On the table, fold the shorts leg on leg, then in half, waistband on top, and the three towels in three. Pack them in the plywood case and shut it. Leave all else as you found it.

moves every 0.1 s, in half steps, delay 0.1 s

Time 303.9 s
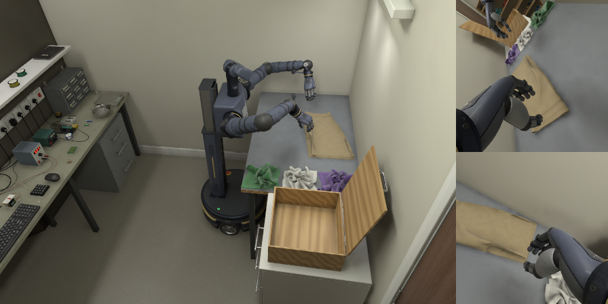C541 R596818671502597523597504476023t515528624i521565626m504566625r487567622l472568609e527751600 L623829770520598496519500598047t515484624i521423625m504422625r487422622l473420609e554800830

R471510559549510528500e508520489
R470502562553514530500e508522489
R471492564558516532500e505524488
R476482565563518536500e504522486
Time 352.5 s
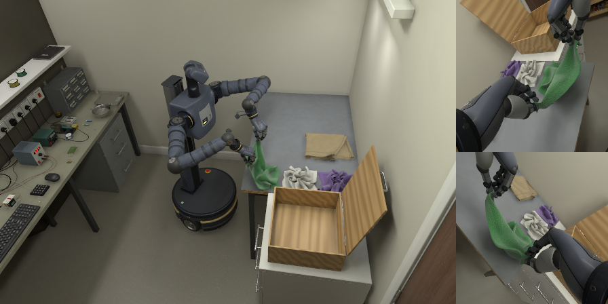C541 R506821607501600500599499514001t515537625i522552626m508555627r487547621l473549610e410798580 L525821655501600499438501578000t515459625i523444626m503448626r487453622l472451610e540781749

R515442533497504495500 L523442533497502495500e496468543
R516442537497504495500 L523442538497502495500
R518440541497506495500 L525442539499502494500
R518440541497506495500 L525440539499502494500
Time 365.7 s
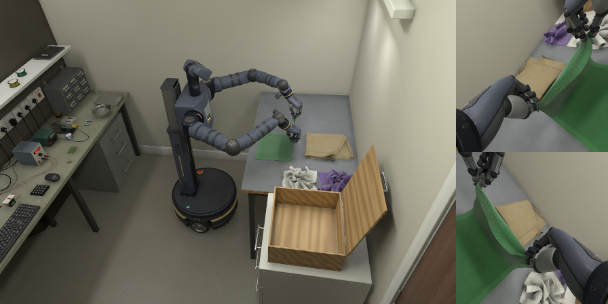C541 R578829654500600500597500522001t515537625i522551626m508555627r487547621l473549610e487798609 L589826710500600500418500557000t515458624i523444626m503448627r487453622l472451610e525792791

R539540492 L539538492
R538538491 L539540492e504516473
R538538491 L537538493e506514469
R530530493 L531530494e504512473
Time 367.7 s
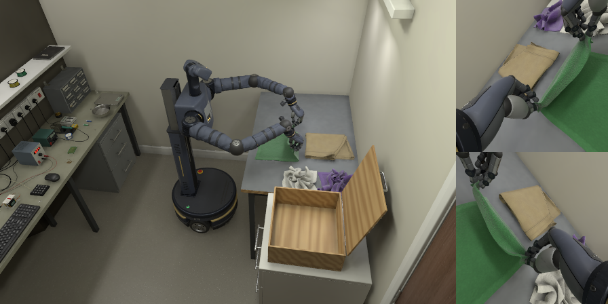C541 R578844654482598504596516523001t515537625i522551626m508555627r487547621l473549610e491803614 L588842710483598504420484557000t515458624i523444626m503448627r487453622l472451610e527798785

R469520506502500512500 L465522507503500514500
R471522505502500512500 L467524506502500512500e498504513
R475518504501500511500 L472520506501500511500
R481512503502500508500 L480514504502500508500
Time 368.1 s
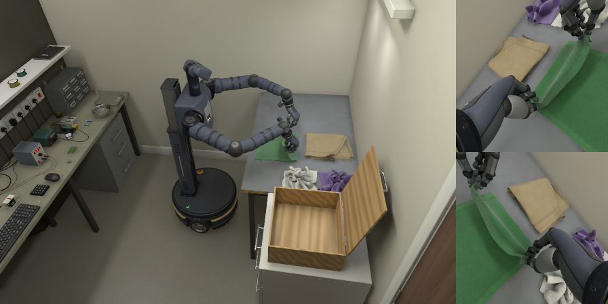C541 R571848655473596505594525523001t515537625i522551626m508555627r487547621l473549610e489804612 L580846712473596505422475557000t515458624i523444626m503448627r487453622l472451610e526799788

R489506501
R497502499499500503500
R500500500
hold
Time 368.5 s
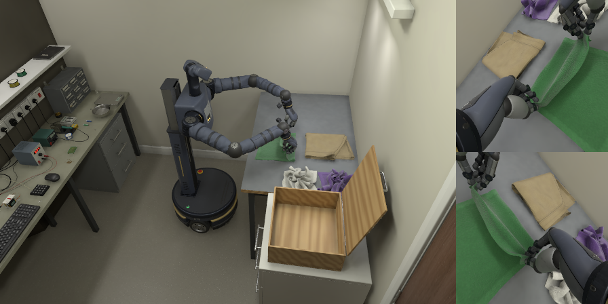C541 R568849656469595506593528523001t515537625i522551626m508554627r487547621l473549610e489805612 L577848712470595506422472557000t515458624i523444626m503448627r487453622l472451610e526800788

hold
hold
R510500497500500496500 L508500498498500496500
R520500496498500492500 L520500496498500492500
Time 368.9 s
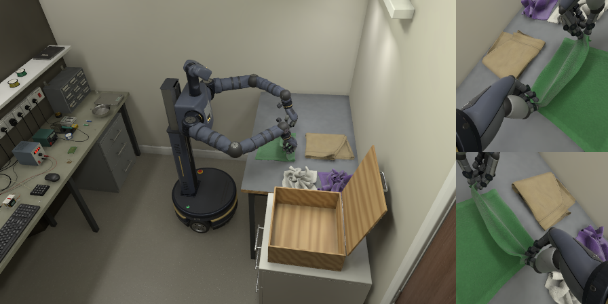C541 R568849656470595506593528523001t515537625i522551626m508554627r487547621l473549610e489805612 L578848712470595506422472557000t515458624i523444626m503448627r487453622l472451610e526800788

R528502494498500488500 L529502495498502488500
R529504495496500484500 L529506495499502485500
R519508494496500484500 L519508497496500484500
R508510498497500486500 L506512499497500486500
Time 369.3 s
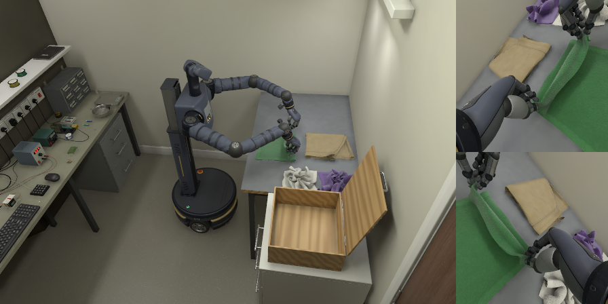C541 R575851655481598503596518522001t515537625i522551626m508555627r487547621l473549610e489806612 L584849711481598504420482558000t515458624i523444626m503448627r487453622l472451610e526801788

R496518500498500488500 L496522502498500488500
R489526501499500489500 L489530501499500489500
R487532500498500492500 L483534502497500490500
R484532504498500492500 L481534503498500492500
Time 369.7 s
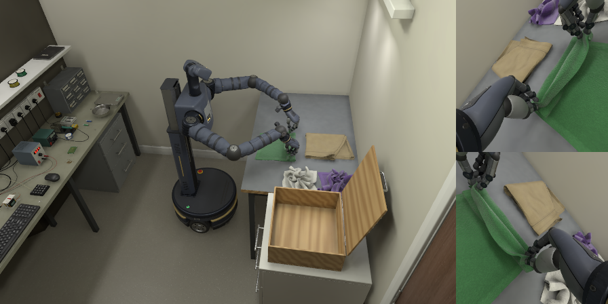C541 R574856655489599502597511522001t515537625i522551626m508555627r487547621l473549610e486810609 L583855711489599502419490558000t515458624i523444626m503448627r487453622l472451610e525804792

R482528505499500489500 L480532504498500492500
R480524504499500489500 L478526505497500490500e493504524
R474520503498500492500 L473522505497500490500e490506528
R472518506498500492500 L472518506500500491500
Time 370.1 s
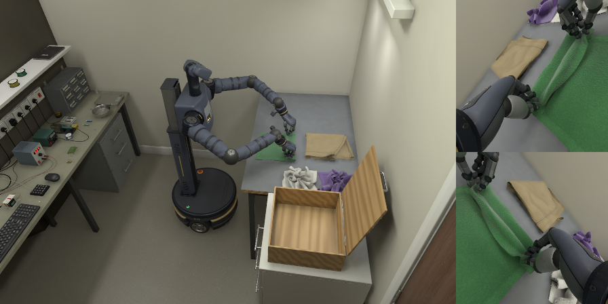C541 R569861655496600501597504522001t515537625i522552626m508555627r487547621l473549610e481813604 L578861712496600500419497558000t515458624i523444626m503448627r487453622l472451610e523807798

R476514506499500494500 L474518507499500494500
R481514503500500496500 L482514505500500496500
R491510500 L490512503
hold
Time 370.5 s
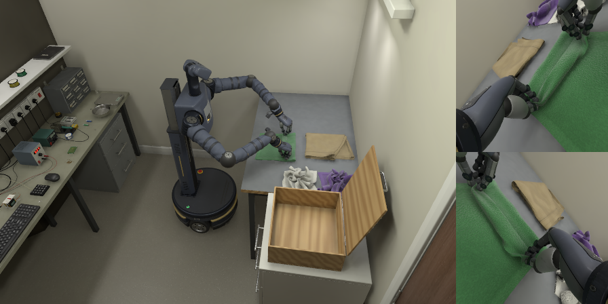C541 R566863656500600500597500522001t515537625i522552626m508555627r487547621l473549610e478814602 L574863712500600500419501558000t516458624i523444626m503448627r487453622l472451610e522808801

hold
hold
Rt505539479i496476488m497486492r500501501l500501500 Lt505463480i496520491m502513493r500499500l500499500
Rt503523490i498489495m497494495r500508501l498507501 Lt502479490i497510495m501503496r499492501l498493501
Rt501500498i499507500m498507498r500513501l498514501 Lt499504498i496497498m500489499r500487501l499485501
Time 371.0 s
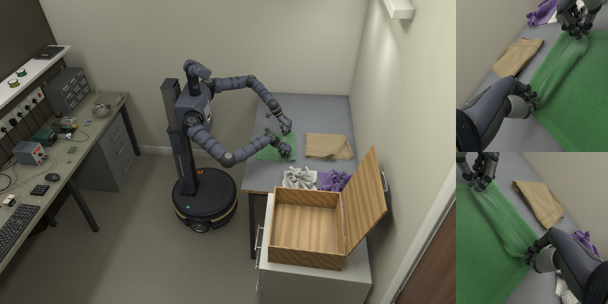C541 R565863657500600500597500522001t514537625i522552626m504555627r487549622l472551610e478815602 L574863713500600500419500558000t516457624i527446625m504447626r487450622l472449610e522808801

Rt501489500i499514500m500512499r500522501l500518500 Lt499517500i495488500m500485500r500485500l500483500
Rt501486500i499518500m500513499r501517500l501513499 Lt499520501i498488500m501485500r501490499
Ri499515499m500511500r501508499l501507499 Li498489501m501488500r500491499l501494499
Rt500496500i499510498m500507500r500501499l501503499 Lt500505501i497492501m501492500l501496499
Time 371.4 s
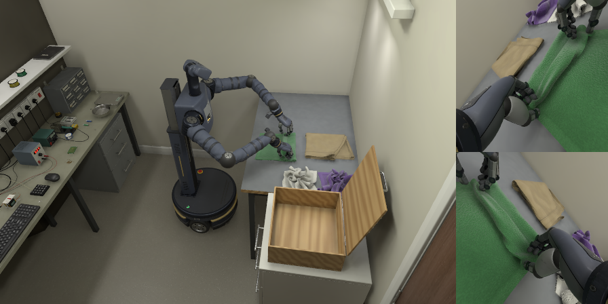C541 R565863656500600500597500522025t515527624i521567626m504567625r488569622l472568610e478815602 L574863713500600500418500558025t515473624i522434625m504433625r488436622l472432610e522808801

Lt500499500
Rt500502500i500506499m500504500r500499500 Lt500498500m500498500
Rt501509498i501498500m500499500r500498500l500499500 Li500498500m499500500
Rt502519495i501491500m500495499 Li501499500m499501500
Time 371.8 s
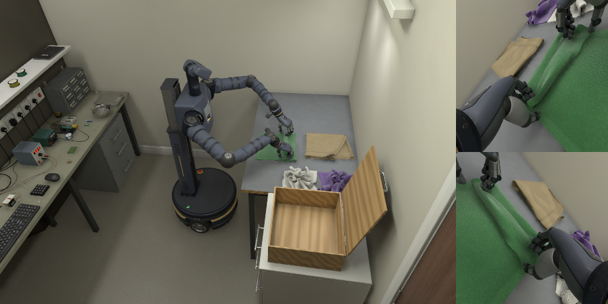C541 R565863656500600500598500522032t515526624i520574624m504573625r488568622l473570609e478815602 L574863713500600500419500558031t515474624i519429625m505428625r487432621l473429609e522808801

Rt503528490i500484498m500492498 Li501500500m500503501
Rt502525490i499486497m500492498 Lm500504500
R500498500t501512495m500495499l500499500 L500498500t500505500i501496500m500499500r500495500l500496500
R496488502t500497501i500499500m500500501r500501500l500501500 L498488501i501495500
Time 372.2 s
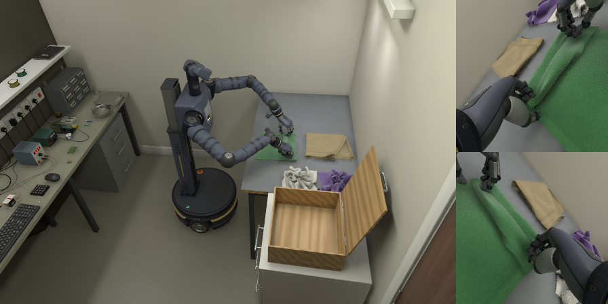C541 R566863656500600500597500522000t517552616i520561623m504564623r487567622l473569609e478815602 L574863713500600500418500558030t515474624i520430625m504430625r487431621l473429609e522808801

R494474501t499481507i501506502m500506502r500504500l500504500e499482494 L494474501m500497500
R488458502t498471508i501511503m500509502r500506500l500506500 L488460502m500499500
R481448503499502503500t498475506 L482448505501498502500i500502500
R477444503500504504500i500506501 L480442504500496504500
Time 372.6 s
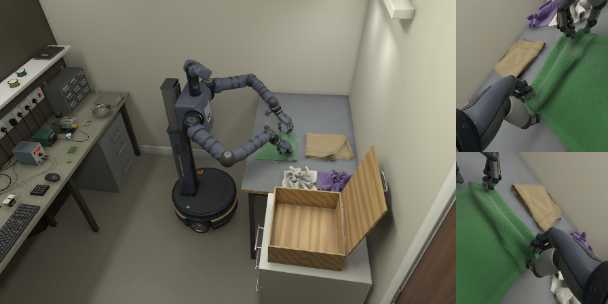C541 R564857657500600500598500522024t515530623i521569625m504570625r487572622l473574609e477812601 L572857713500600500418500558038t515479624i521425625m504427625r487427621l473425609e522806802

R476444502500504504500 L478444505500496504500e499468507
R474444503500504504500 L478448505502496504500e500466504
R472446504500502504500 L476448506503496505500
R468448504501502506500 L474448507501498506500
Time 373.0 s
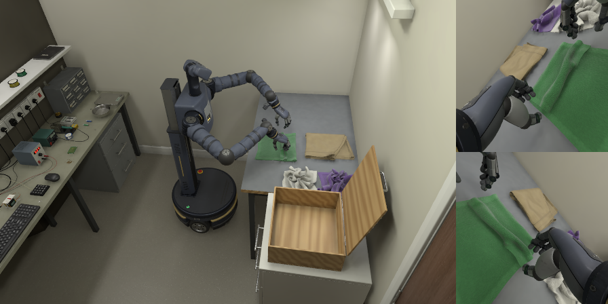C541 R558845657497600500598503519036t515521625i521573626m504572625r487573622l473575609e476806599 L567845714497600501417497555037t515479624i521427625m504427625r487427621l473425609e521800804

R465448503501504506500 L473448508500498504500
R463452504500504504500 L471450509500496504500
R462454505502504504500 L468454508503496505500
R467462502502502504500e488476491 L474462507502498504500e498484501
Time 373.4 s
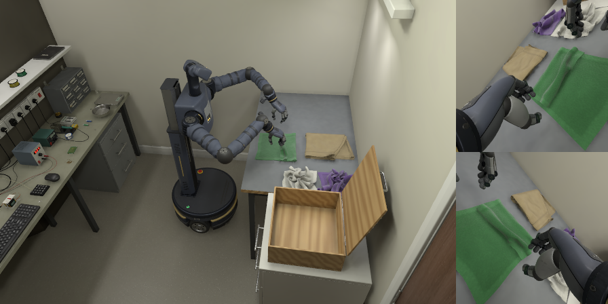C541 R549833658493600501598507516036t515521625i521573626m504572625r487573622l473575609e474801596 L560833716493600501415493553037t515479624i521427625m504427625r487427621l473425609e520794806

R475474500500502504500 L482474505501498502500e497484504
R487488500 L490486503e497486504
hold
hold
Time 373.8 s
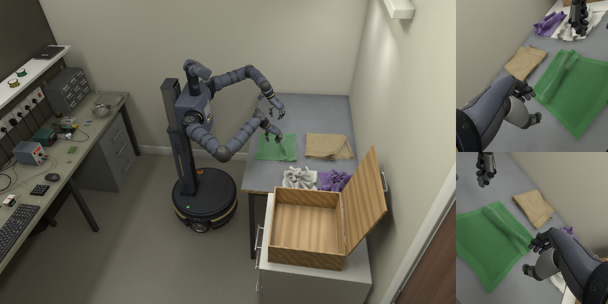C541 R546829658491600502598508515036t515521625i521573626m504572625r487573622l473575609e473798595 L558829717492600502415492552037t515479624i521427625m504427625r487427621l473425609e520791807

hold
R508508507499500494500t500496500i500503500m500504500r500503500l499504500 L500508491498500496500t500504500i500496500m500496500r500496500l500495500
R516518516497498486500t500492500i500507500m500508500r500508500l499508500 L499518482498500488500t500507500i500493500m500493500r500493500l500492500
R524530523496498480500i500507500l500506500 L501532472497502481500
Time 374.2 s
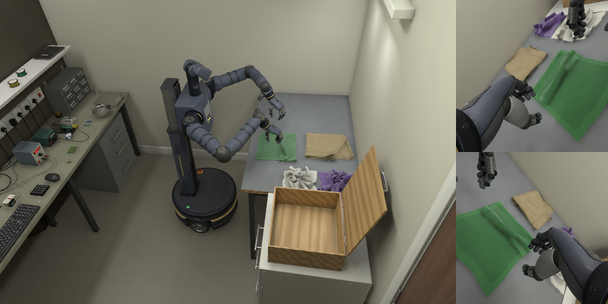C541 R548831660496600500599504516043t515518625i521576626m504576625r487576622l472579609e473799596 L558831715496600501415496552044t515483625i521423625m504423625r487423621l473421609e520792806

R529538525496498475500l500504500 L501540465496502475500
R531546524495498473500l500501500 L502544467494502472500
R529546520494498472500 L503546471494502472500
R526548518494498472500 L505548475494502472500
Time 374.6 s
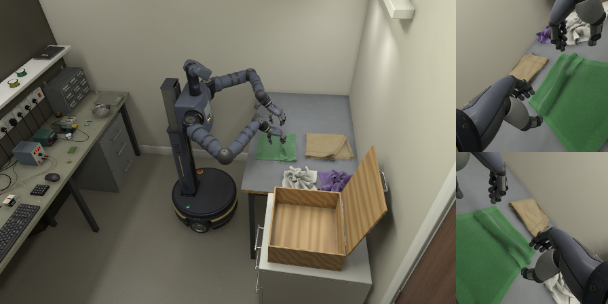C541 R555840665515599496597486517051t515514625i521580626m504580625r487581622l472583609e475805598 L559840708516599497417515553051t515486624i521420625m504420625r487420621l473418609e521799804

R523548517494498472500 L505550477494502472500
R522550511494498472500 L507550480494502472500e500540488
R520552507494498472500 L509552484495502473500
R517554502495500473500 L509552488495502473500
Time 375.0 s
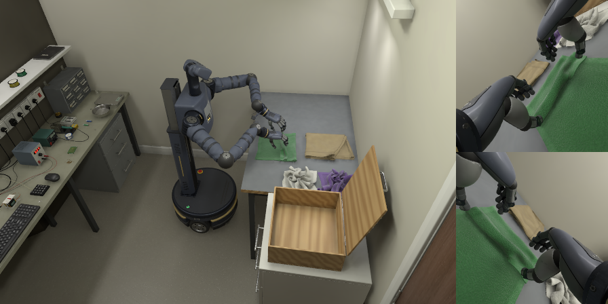C541 R560849667533594493593469520052t515514625i521580626m504580625r487581622l472583609e475812599 L561849704533594493422532553051t515486624i521420625m504420625r487420621l473418609e522805802

R514552501496500475500 L512552493496500475500
R511544499497500481500e488536502 L510544497497500481500
R508532498498500488500e492522502 L508532498498500488500
R504516498 L504516500
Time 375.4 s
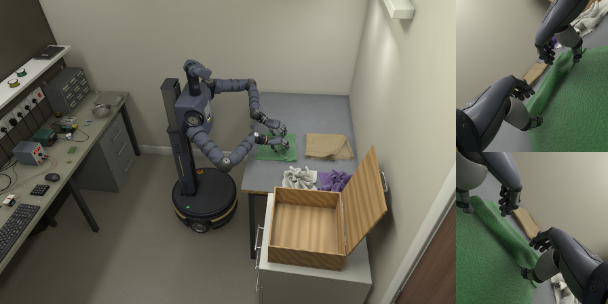C541 R564860667548587490587455521052t515514625i521580626m504580625r487581622l472583609e472823600 L564860702548587490428546553051t515486624i521420625m504420625r487420621l473418609e520817801

hold
R500500500
hold
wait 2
R506498499 L506500499
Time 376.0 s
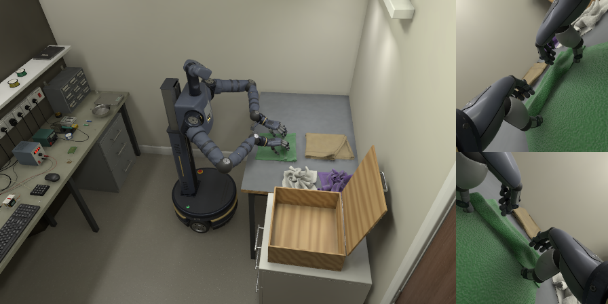C541 R564861667549587490586454521052t515514625i521580626m504580625r487581622l472583609e472824600 L564861702549587490428546552051t515486624i521420625m504420625r487420621l473418609e520818801

R512498498 L512500498
R518500495 L520500496
R524500494 L525498496e505492493
R527498495 L527498495e505492493
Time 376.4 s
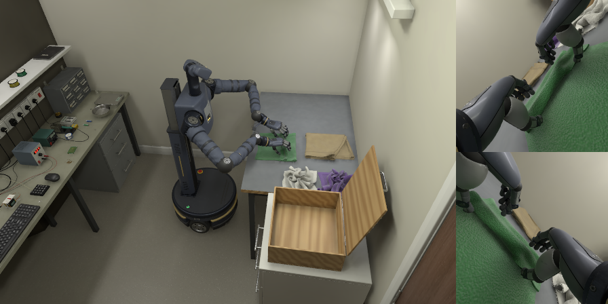C541 R567861666548587490586454521052t515513625i521580626m504580625r487581622l472583609e473824601 L568861702549587490428546552051t515486624i521420625m504420625r487420621l473418609e520817799

R525498496 L527500495e504496491
R524500494 L527500495e504496491
R524500494 L527500495e504496491
R527500495 L528500494e504496491
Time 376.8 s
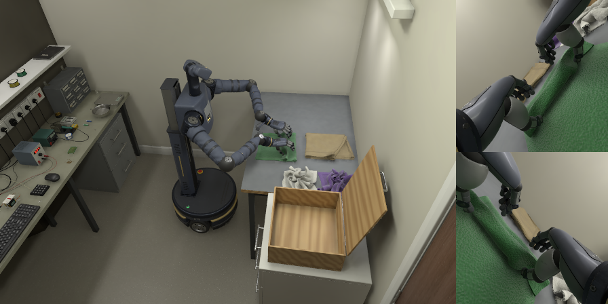C541 R573861665549587490586454521052t515513625i521580626m504580625r487581622l472583609e476823603 L574861701549587490428546552051t515486624i521420625m504420625r487420621l473418609e521816797

R527500495 L528500494e504496491
R525500496 L527498495
R525500496499500498500 L525500496
R525498496 L527500495
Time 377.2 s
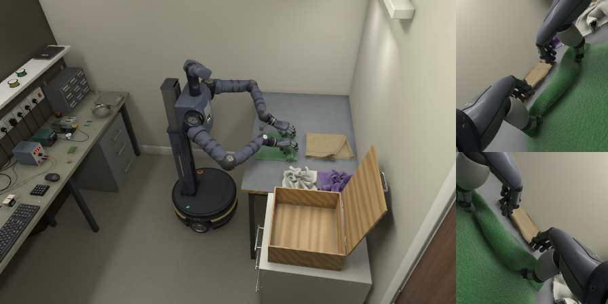C541 R578861664549587490586454521052t515513625i521580626m504580625r487581622l472583609e478823605 L580861699549587490428546552051t515486624i521420625m504420625r487420621l473418609e522815796

R524500494 L527500495
R520500496 L522498495
R514500497 L514498497
R508500498 L507500501
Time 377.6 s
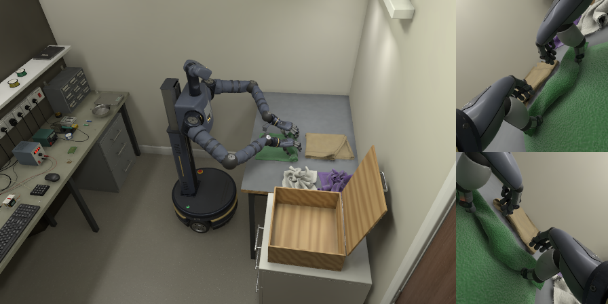C541 R583861663549587490586454521052t515513625i521580626m504580625r487581622l472583609e480822607 L585861698549587490428546552051t515486624i521420625m504420625r487420621l473418609e523815793

L503500501
L500500500
hold
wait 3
R487494498501500506500t500503500i500497500m500498500r500497500l500497500 L489494508500500504500t500495500i500502500m500503500r500502500l499503500
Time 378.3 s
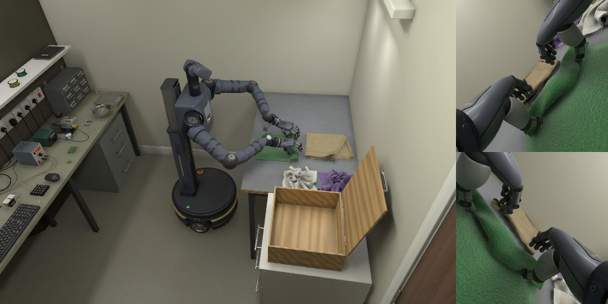C541 R584861663549586490586454521052t515513625i521580626m504580625r487581622l472583609e480822607 L585861698549587490428546552051t515486624i521420625m504420625r487420621l473418609e523815793

R475488495503500510500t500506500i500495500m500495500r500495500l500495500 L479488516502500508500t500493500i500505500m500505500r500505500l499505500
R465476490504502516500i500495500r500495500l500495500e490462478 L473476522504498516500m500505500l500505500e503464521
R461468483505504522500t500505500i500495500m500495500r500495500l500495500 L471470522503498523500i500505500m500505500r500505500l500504500e502454520
R463462479507504526500t500504499m500499500r500494500l500494500 L475462525504494528500t501496500i500502500m500501500r500506500l500505500e501452518
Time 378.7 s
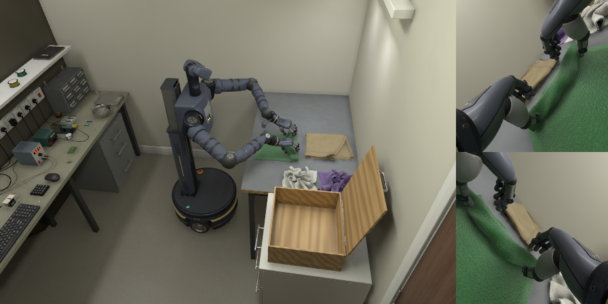C541 R576857661539592492591463518040t515519625i521574626m504575625r487575622l472577609e478815603 L580857702539592492423537552039t515479624i521426625m504426625r487425622l473423609e523809797

R467460477506506528500t501513497i500492498m500497499r500497500l500498500 L483460527505492529500t501488498i500505499m500503499r500506500l500505500e500452513
R472454474507508530500t500503499i500497499m500499500r500501500 L490454528505492529500t500497500i500502500m500501500l500504500e501448511
R475450475509508529500t500497501i500501500r500501500 L496452530505492529500t500504500i500500501r500498500l500498500
R477448474509508529500i500504501m500500501r500501500l500501500 L500446530505492529500i500498501
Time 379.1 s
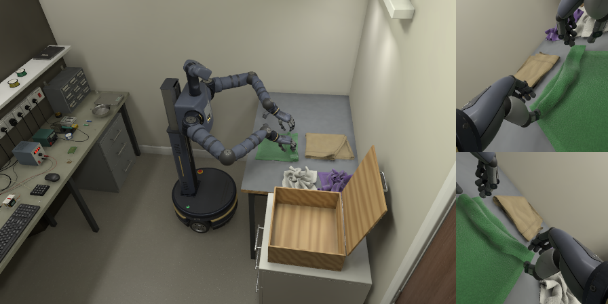C541 R569848656518598496598483512032t515525623i521570625m504573625r487573622l473574609e477806599 L576848709518598497414518548032t515475624i521428625m504428625r487430622l472427609e523799800

R479442475506508528500 L506442528504492528500i500499500
R482452480505506522500e502458499 L509452525503494523500
R490464485504504516500e503468501 L510464518502496517500
R495482491e500488500 L505482509501498511500
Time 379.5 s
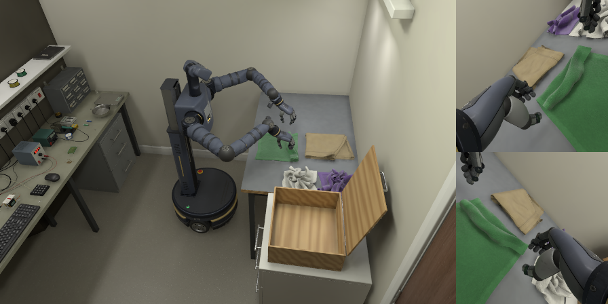C541 R565837651502600500600498507036t515521624i521572625m504573625r487573622l473575609e477798599 L577837714502600499410502544036t515479624i521427625m504428625r487427622l473425609e523792800

R499496498
R500500500501500502500
hold
hold
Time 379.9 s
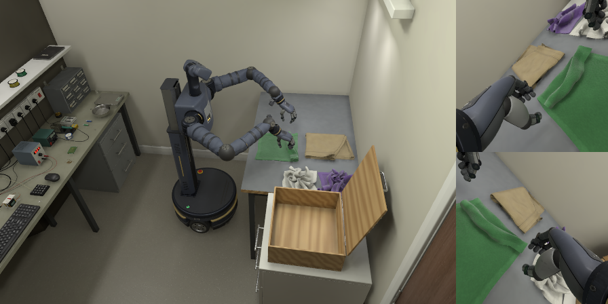C541 R565837651500600500600500507036t515521624i521572625m504573625r487573622l473575609e477798599 L577837714500600500410500544036t515479624i521427625m504428625r487427622l473425609e523791800

R482500505499498498500t500505500i500496500m500495500r500496500l500496500 L483500502502502499500t500496500i500504500m500504500r500504500l500505500
R465502510499496498500i500495500r500495500l500495500 L462502505502504499500t500495500i500505500m500505500r500505500
R443504517500494500500t500505499i500498499m500499499 L440504507500506500500t500496500i500502500m500501500
R432508521500494500500t501514497i500493499m500497499 L427506508500508500500t501485497i500507498m500503499
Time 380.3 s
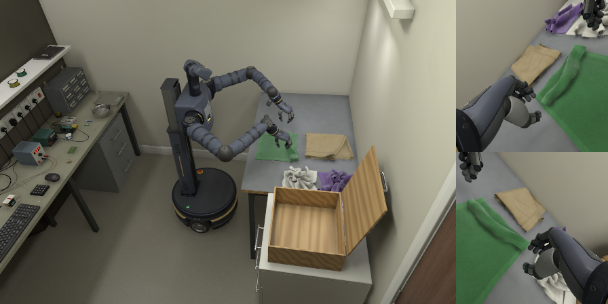C541 R560837652500600500600500509028t515526624i521569625m504569625r487569622l473571609e475798597 L572837715500600500411500546029t515475624i521431625m504431625r487431622l473429609e522791802

R430512522500492500500t500504499i500498500m500498500 L425512509500508500500t500497500i500502500m500501500
R435516522501490502500t501509498i500495499m500496499 L431518508500508500500t501491498i500507499m500504499
R440520519501490502500t499493502i500502501m500500501e472504481 L436522508498508501500t499507502i500498501m500500501e488506527
R445524516500492500500e473502483 L441524509501510502500t499506501e488506525
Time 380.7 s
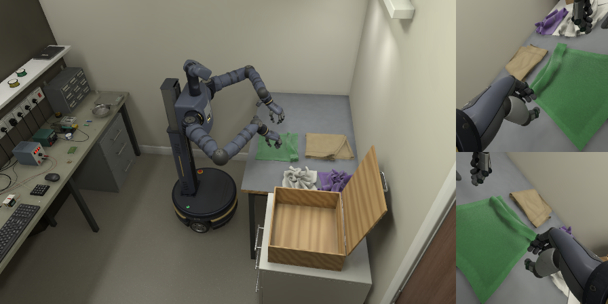C541 R543841657500600500599500516016t516534623i521564625m504566625r487568622l473570609e467800591 L555841717501600500415501552017t516467623i521437625m504434625r487432622l473430609e518793810

R449526514500492500500i500503501m500501501 L447526508501510502500e491508516
R453528514501492502500 L451528506500508500500e492514518
R460530510499492503500 L457530505500508500500e492514515
R464534508498492501500 L463534507500508500500e492514515
